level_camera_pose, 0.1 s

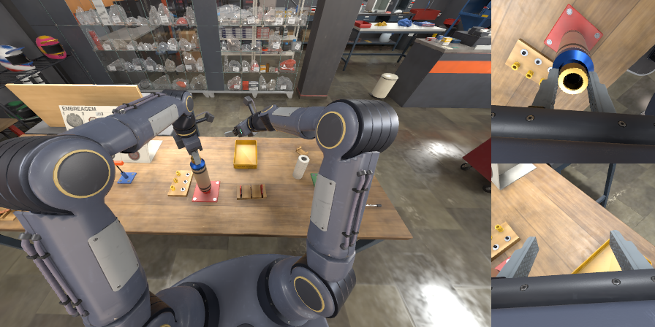R -47 451 600, -62 59 52, 64 0 77, 90. L -191 456 428, 0 100 0, 52 0 -85, 35. Base. Head -12 49. Camera 1499, 0 75 66, 100 0 0
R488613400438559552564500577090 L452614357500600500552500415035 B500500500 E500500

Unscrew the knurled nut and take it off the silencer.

L452614357500600500585500448047
